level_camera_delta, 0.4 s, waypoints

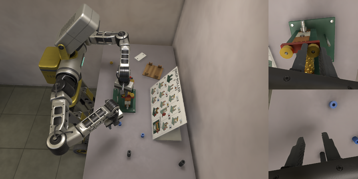R -64 1013 481, 0 100 0, 80 0 60, 36. L -9 989 692, 0 100 0, -94 0 33, 24. Base. Camera 1166, 5 80 59, 100 -6 0

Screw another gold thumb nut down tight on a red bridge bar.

R500500500500500500500 L502503501500602501490 B500500500
